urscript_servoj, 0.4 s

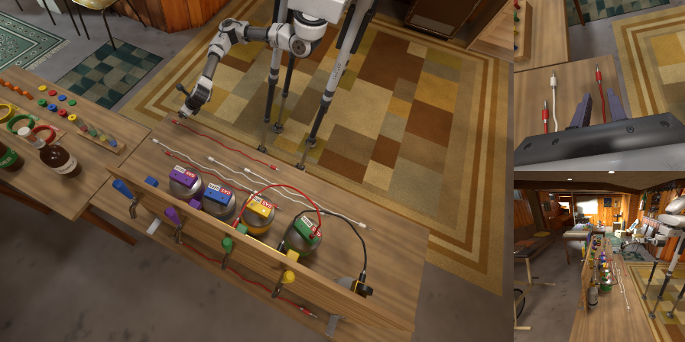R joints 96 77 -102 109 -140 92 103, 595 -418 118, 1 -57 -82, -100 -5 2, 28. Torso joints 659. Base. Camera 1184 234 1085, -44 -18 -88, -46 89 5
servoj([1.6730, 1.3463, -1.7767, 1.8998, -2.4416, 1.6118, 1.8046])
rq_move(190)
set_torso([0.659])
set_base([0.000, 0.000, 0.0000])

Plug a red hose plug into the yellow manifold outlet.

servoj([1.6759, 1.3007, -1.8322, 1.8077, -2.5031, 1.5143, 1.7912])
